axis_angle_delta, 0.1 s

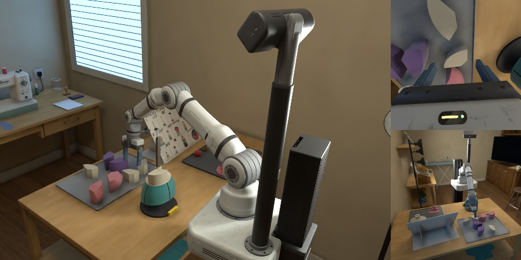R 704 -157 112, -5 17 -98, -99 12 7, 87. Base. Camera -305 964 977, 46 -78 -42, -86 -52 4

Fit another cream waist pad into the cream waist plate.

position: 0.0 0.1 -0.4; rotation: -0.35 -0.51 0.78 0.1
base: 0.0 0.0 0.0
